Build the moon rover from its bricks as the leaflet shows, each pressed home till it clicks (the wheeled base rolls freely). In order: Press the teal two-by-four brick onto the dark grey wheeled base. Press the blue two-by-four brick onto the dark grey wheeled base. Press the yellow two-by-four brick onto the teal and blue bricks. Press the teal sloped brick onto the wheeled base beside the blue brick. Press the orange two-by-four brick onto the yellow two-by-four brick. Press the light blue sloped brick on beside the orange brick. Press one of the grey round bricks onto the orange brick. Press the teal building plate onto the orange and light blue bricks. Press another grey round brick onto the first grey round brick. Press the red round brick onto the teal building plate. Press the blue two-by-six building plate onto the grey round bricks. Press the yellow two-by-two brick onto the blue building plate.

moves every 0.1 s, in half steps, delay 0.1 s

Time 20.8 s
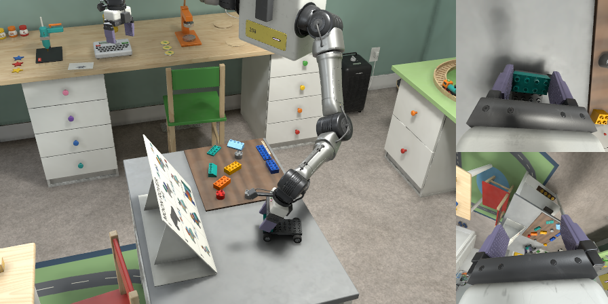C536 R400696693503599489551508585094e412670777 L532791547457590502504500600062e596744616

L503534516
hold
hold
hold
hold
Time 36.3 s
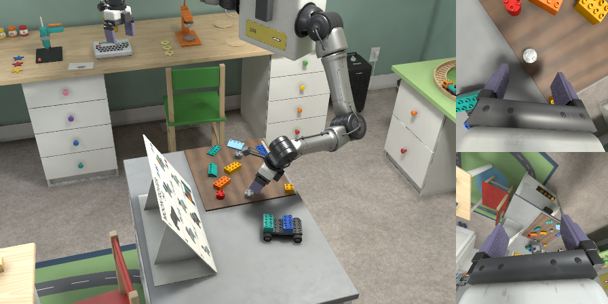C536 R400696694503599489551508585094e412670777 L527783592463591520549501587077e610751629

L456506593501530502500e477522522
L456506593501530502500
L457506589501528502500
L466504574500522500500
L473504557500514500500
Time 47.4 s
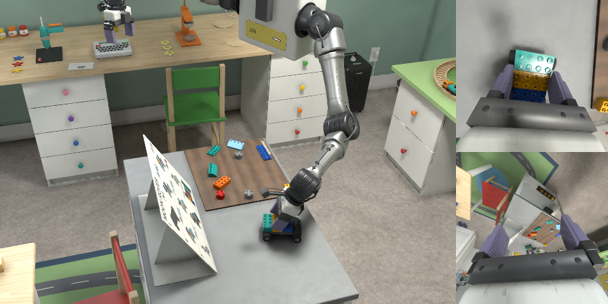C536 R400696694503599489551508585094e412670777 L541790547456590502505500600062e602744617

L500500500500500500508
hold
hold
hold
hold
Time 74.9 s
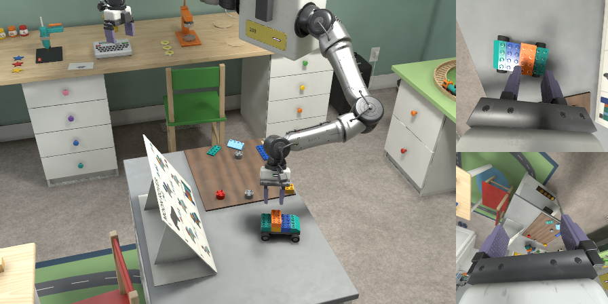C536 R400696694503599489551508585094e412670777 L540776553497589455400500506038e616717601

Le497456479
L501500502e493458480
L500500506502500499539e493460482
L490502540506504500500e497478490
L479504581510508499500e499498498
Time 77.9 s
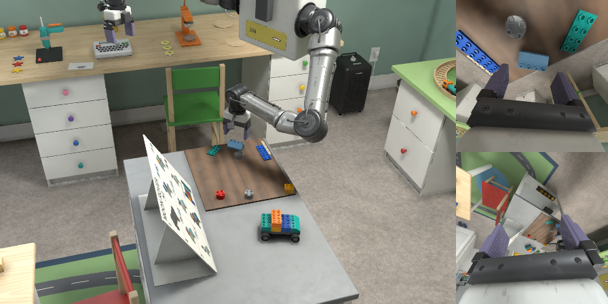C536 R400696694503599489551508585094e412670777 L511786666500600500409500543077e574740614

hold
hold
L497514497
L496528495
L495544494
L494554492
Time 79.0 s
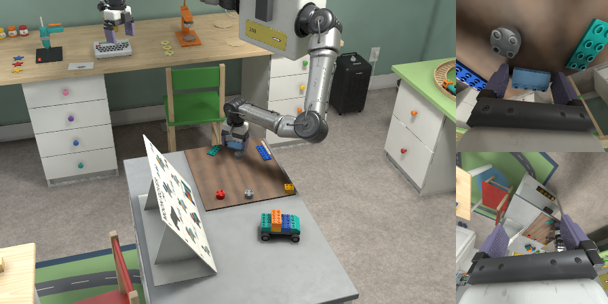C536 R400696694503599489551508585094e412670777 L509799664500600500410500543077e575743616

L502500499500500500460
L500500500500500500460
L500500500500500500460
hold
hold
L500500500500500500460
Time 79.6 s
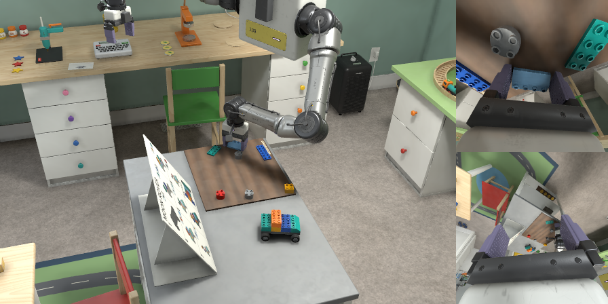C536 R400696694503599489551508585094e412670777 L509799664500600500410500543063e575743616

L500500500500500500490
L500500500500500500490
L500500500500500500490
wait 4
L500486500
L500472500
L502458496
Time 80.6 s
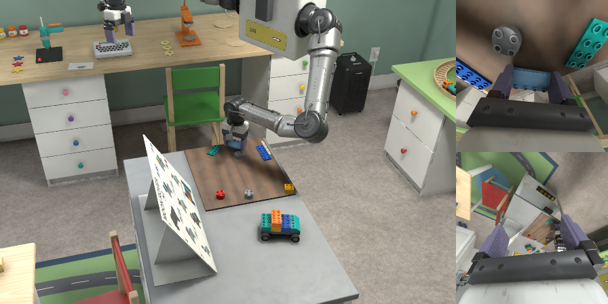C536 R400696694503599489551508585094e412670777 L510795664500600500410500543062e575742616

L505454488500498500500
L511458470500492500500
L517466449500486500500
L524476435500476500500
L527484430500466500500e552474472
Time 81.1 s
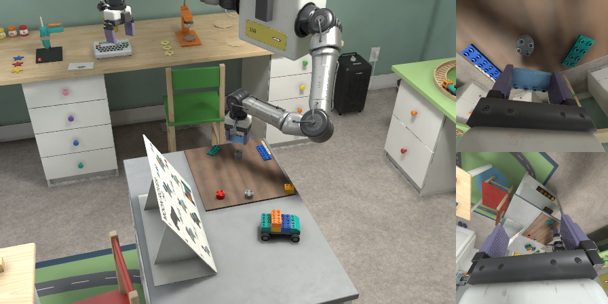C536 R400696694503599489551508585094e412670777 L513786654500600500405500533062e582737610

L528490428500462500500e553474476
L526492425500462500500e553476481
L526494425500460500500e552476484
L527494427500460500500
L529492426499462498500
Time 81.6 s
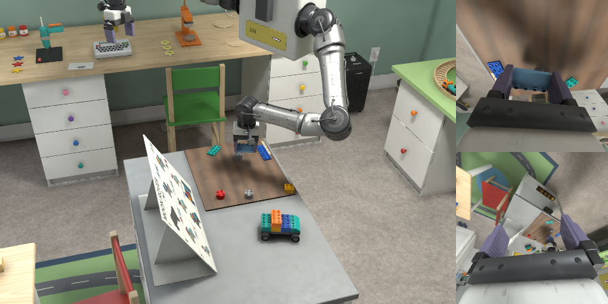C536 R400696694503599489551508585094e412670777 L521783632500600500400500493062e597730605

L526492425499462498500
L524494427500462500500
L527494427500462500500
L530494427500462500500
L527492427498462501500
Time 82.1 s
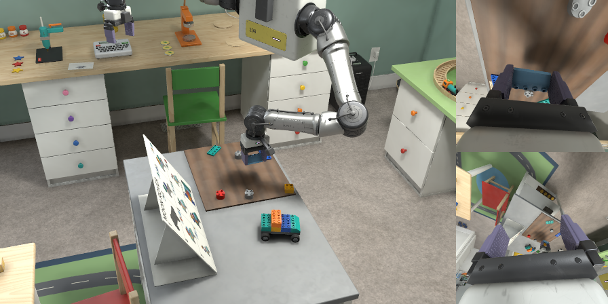C536 R400696694503599489551508585094e412670777 L528781614500600500408500461062e608724603

L526492425498462501500
L526492425500462500500e528472492
L527494427500462500500
L526492425500462500500
L527492427500462500500
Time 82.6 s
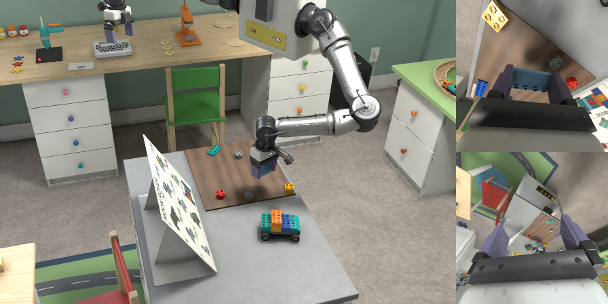C536 R400696694503599489551508585094e412670777 L535779594500600500428500431062e615718601

L527492427499460498500
L527494427499462498500
L526494425498462501500
L526492425498462501500
L529492426500462500500
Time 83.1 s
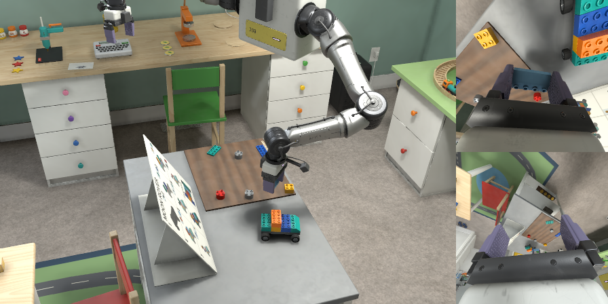C536 R400696694503599489551508585094e412670777 L543778574500600500457500410062e618715601

L527492427500462500500
L527494427499462498500
L526498425497462500500e489494493
L526502428498466501500e484494490
L523506438500478500500
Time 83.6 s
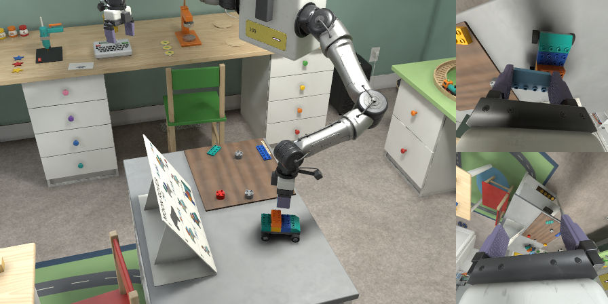C536 R400696694503599489551508585094e412670777 L550776554500600500491500400062e616713599

L518512453500488500500
L509516474
L504518489
L502516496
L502510499
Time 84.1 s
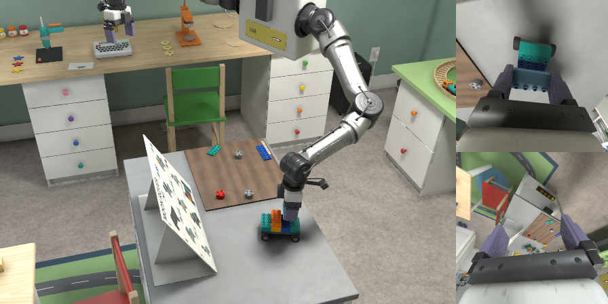C536 R400696694503599489551508585094e412670777 L553780547500600500496500400062e613715599

L500504500
hold
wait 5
L499502498
L495506497502500499500
L496510498
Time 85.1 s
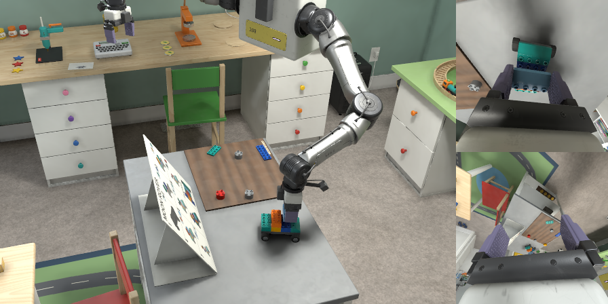C536 R400696694503599489551508585094e412670777 L552782547500600501496501400062e612715599

L497512500
L500514500
L500512500
L497510500
L497508500
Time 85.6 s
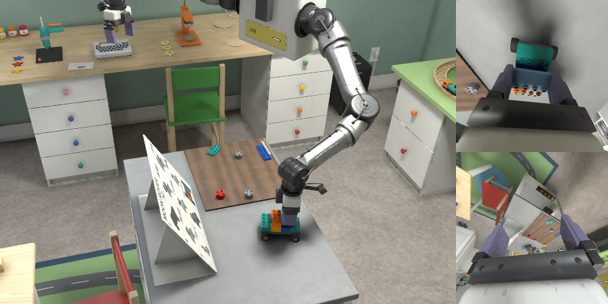C536 R400696694503599489551508585094e412670777 L552785547501600500496500400062e610717599

L497506500
L498506501
L498506501
L498506501
L498506501
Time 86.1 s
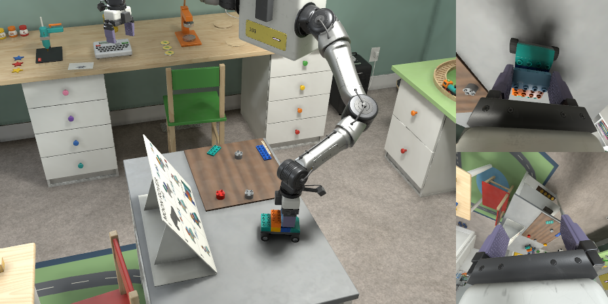C536 R400696694503599489551508585094e412670777 L552786547500600500496500400062e610718599

hold
L501504502
L503504503
L501504502
L500504500
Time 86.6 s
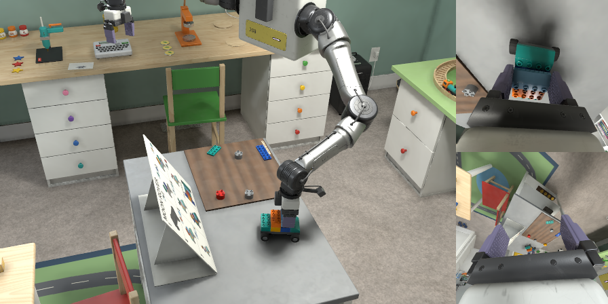C536 R400696694503599489551508585094e412670777 L552787547500600500496500400062e610718600

L500506500
L501510502
L503516503
L502520506502500499500
L504524507
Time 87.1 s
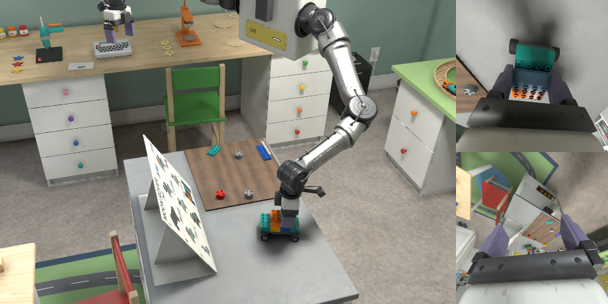C536 R400696693503599489551508585094e412670777 L551787547500600501496501400062e609718600

L503528510
L505530512503500497500
L507532515
hold
hold
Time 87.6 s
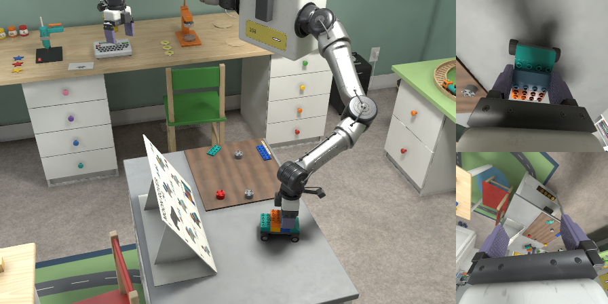C536 R400696693503599489551508585094e412670777 L552788547499600501496501400062e610719600

L505532515
hold
hold
hold
L503522510
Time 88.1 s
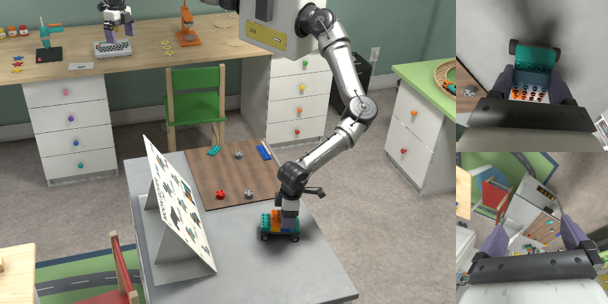C536 R400696693503599489551508585094e412670777 L552788547499600501496501400062e610719600

L501512504502500499500
L500504503
L500500500500500500510
L500500500500500500508
hold
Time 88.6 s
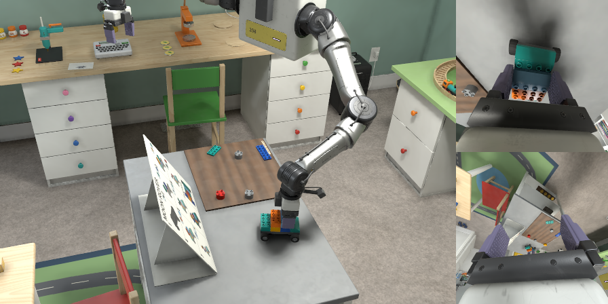C536 R400696694503599489551508585094e412670777 L552788547499600501496501400062e609719600

L499500498
hold
hold
L500498500
L500488500
L500476500
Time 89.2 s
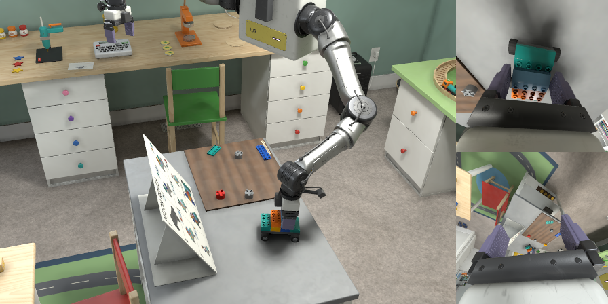C536 R400696694503599489551508585094e412670777 L551788547499600501496501400070e609718600

L500466503
L495462510
L487470522500504497500
L482482534499512496500e507488496
L478494539500522494500
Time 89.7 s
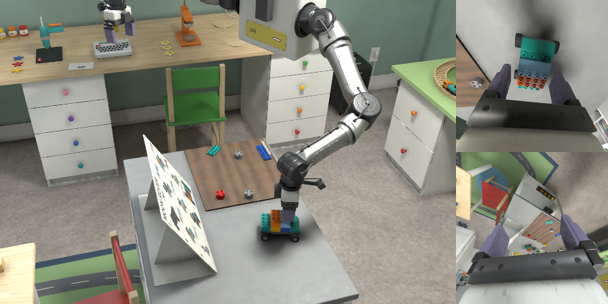C536 R400696694503599489551508585094e412670777 L549779551501600500492500400070e612715599

L480500538499528493475
L480504535498534491500
L483504533498536488500
L483504530497534490500
L483506530495534491500
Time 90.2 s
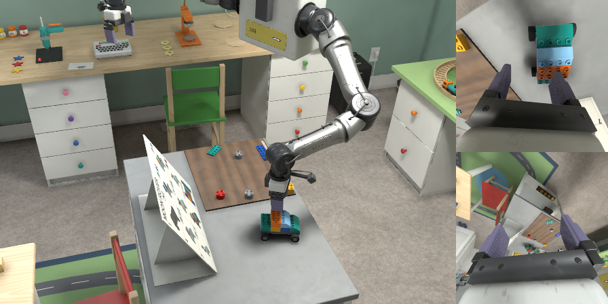C536 R400696694503599489551508585094e412670777 L544779560509600498465501406061e611716599

L483506530495536491500
L483506530495536491500
L482506528495534491500
L482506528495534491500
L482506528494534492500
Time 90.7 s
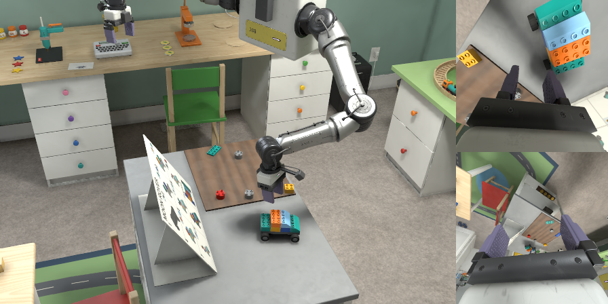C536 R400696694503599489551508585094e412670777 L539781568515598488434501425045e608717599

L482506528492534494500
L482506528492534494500
L482506528492536494500e490500498
L481506530492536494500e492498497
L481506530490534495500
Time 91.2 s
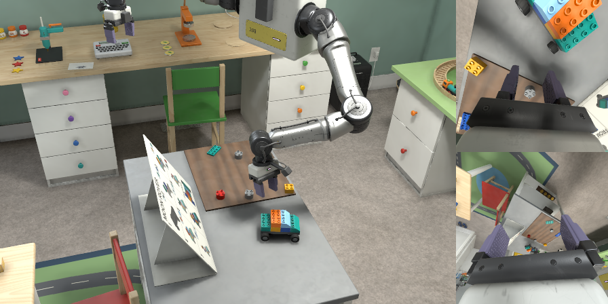C536 R400696694503599489551508585094e412670777 L535782575515596476415500448045e606718598

L481506530492534497500
L482506528490534498500
L482506528490536498500
L481506530490536498500
L479506531490534498500
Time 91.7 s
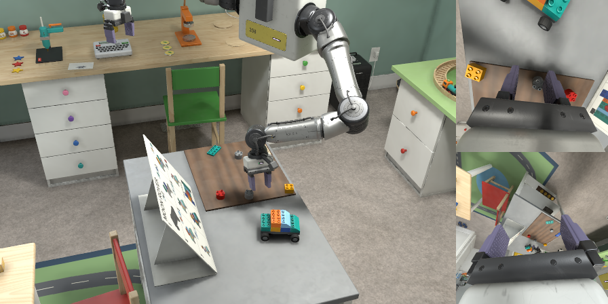C536 R400696694503599489551508585094e412670777 L530784583508593464402500478045e604719599

L478506532489532499500
L476506534492528499500
L476508534494522500500
L482506528497514500500
L488504520498506501500e487502500
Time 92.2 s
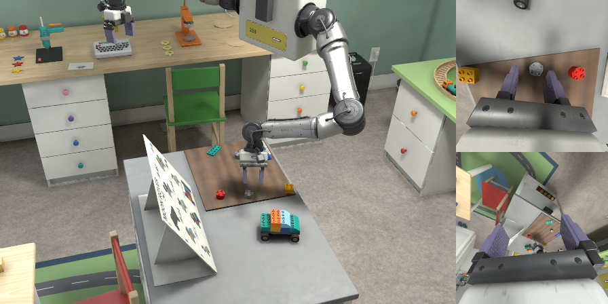C536 R400696694503599489551508585094e412670777 L523786592499590456400500504045e601722600

L493502514
L494502508
hold
hold
hold
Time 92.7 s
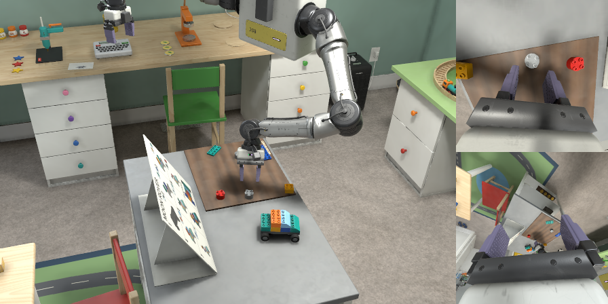C536 R400696694503599489551508585094e412670777 L522786595498589455400500505045e600722600

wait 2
L500504494
L500510484
L499520472
L499528464
L499532464
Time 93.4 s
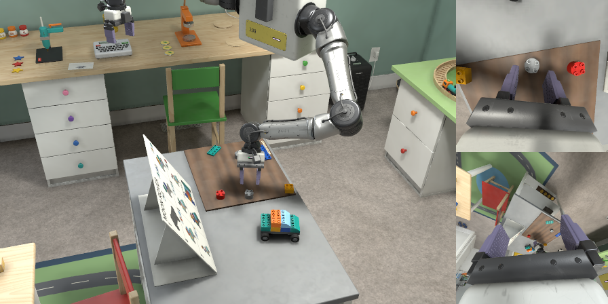C536 R400696694503599489551508585094e412670777 L522789590498589455400500505045e600723600

L498532473
L498526486
L500518497
L502510499
hold
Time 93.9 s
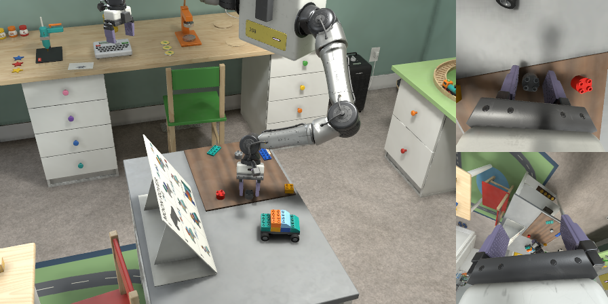C536 R400696694503599489551508585094e412670777 L522796586498590456400500505045e599725601

hold
L498498501500500500460
L498500501500500500460
L500500500500500500460
hold
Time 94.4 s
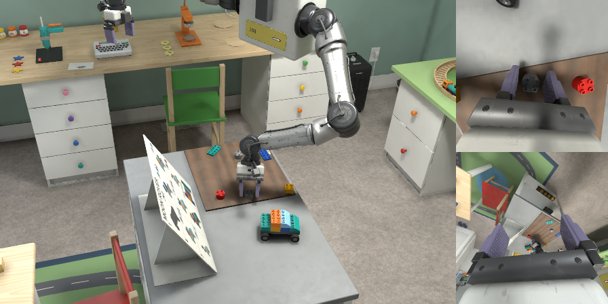C536 R400696694503599489551508585094e412670777 L522796585498590456400500505041e599725601

L500500500500500500460
L500500500
hold
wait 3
L500486500
L500472500
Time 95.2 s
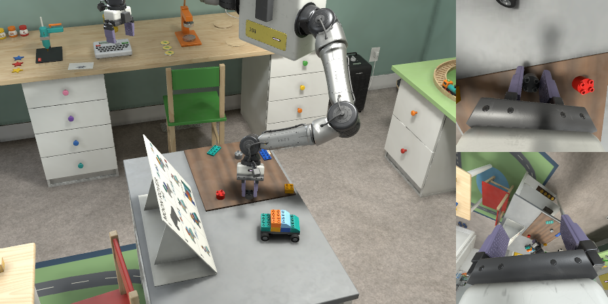C536 R400696694503599489551508585094e412670777 L522796585498590456400500505030e599725601

L500458494
L502452490e508472485
L504458480500508500500
L505468472500518500500
L507476471500528500500
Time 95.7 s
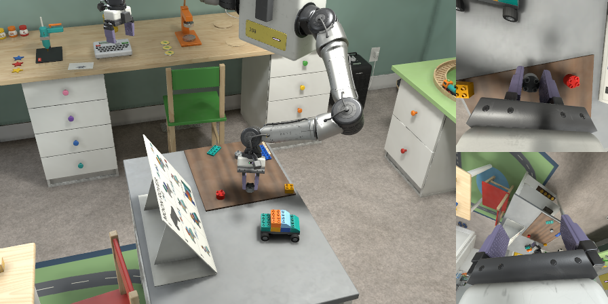C536 R400696694503599489551508585094e412670777 L522785582496589456400500509030e602718598

L505482472500534500500
L505486472500538500500
L502488472500538500500
L504490473500538500500
L505490475500538500500
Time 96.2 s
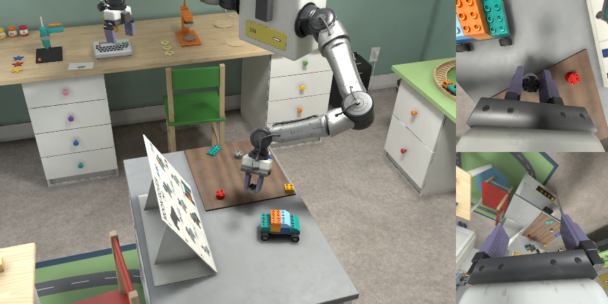C536 R400696694503599489551508585094e412670777 L523781575482589459409500541030e609711596

L505490475500538500500
L505490472500540500500
L504492473500540500500
L505492475500538500500e510474494
L505492475500538500500
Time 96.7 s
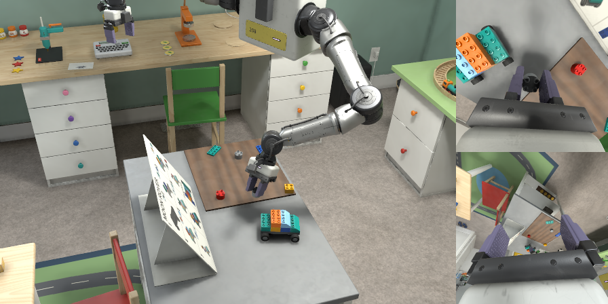C536 R400696694503599489551508585094e412670777 L525778567467590470433500574030e614705595

L506490474500538500500
L505492475500540500500
L505492475500540500500
L505492475500538500500
L506492474500538500500
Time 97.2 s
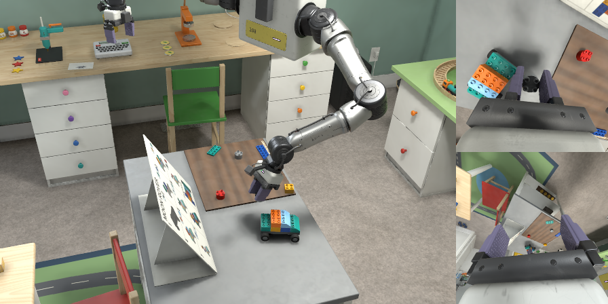C536 R400696694503599489551508585094e412670777 L526776561459589482460500592030e615701594

L508494475500540500500
L506494474500540500500
L507496471500538500500
L508498467500534500500
L510502468499524498500
